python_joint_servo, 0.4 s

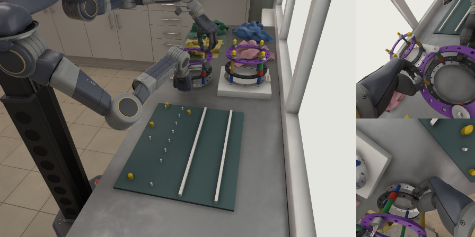R joints -4 54 -63 67 61 -64 153, 494 210 52, 12 94 -31, -4 -31 -95, 0, tips 14 39 123, 23 53 125, 6 52 126, -10 43 56, -22 42 51. L joints 66 82 -84 75 99 -60 -32, 566 348 136, 1 0 -100, -81 58 -1, 17, tips 25 -30 124, 26 -65 126, 6 -60 125, -10 -42 56, -22 -42 51. Torso joints 651. Base. Camera 548 -823 641, -9 78 -62, 100 8 -4
right.servo_j([-0.064, 0.935, -1.102, 1.168, 1.065, -1.114, 2.677])
right.gripper.move(0.000)
right.move_thumb(0.014, 0.039, 0.123)
right.move_index(0.023, 0.053, 0.125)
right.move_middle(0.006, 0.052, 0.126)
right.move_ring(-0.010, 0.043, 0.056)
right.move_little(-0.022, 0.042, 0.051)
left.servo_j([1.148, 1.432, -1.470, 1.312, 1.725, -1.048, -0.550])
left.gripper.move(0.017)
left.move_thumb(0.025, -0.030, 0.124)
left.move_index(0.026, -0.065, 0.126)
left.move_middle(0.006, -0.060, 0.125)
left.move_ring(-0.010, -0.042, 0.056)
left.move_little(-0.022, -0.042, 0.051)
torso.move(0.651)
base.move(0.000, 0.000, 0.000)

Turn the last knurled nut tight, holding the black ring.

right.servo_j([-0.071, 0.941, -1.099, 1.158, 1.068, -1.114, 2.676])
right.move_thumb(0.017, 0.064, 0.111)
right.move_index(0.022, 0.045, 0.122)
right.move_middle(0.004, 0.028, 0.107)
left.servo_j([1.147, 1.431, -1.473, 1.316, 1.724, -1.050, -0.550])
left.gripper.move(0.031)
left.move_thumb(0.017, -0.024, 0.124)
left.move_index(0.025, -0.070, 0.126)
left.move_middle(0.007, -0.069, 0.125)
left.move_ring(-0.010, -0.040, 0.061)
left.move_little(-0.021, -0.040, 0.055)
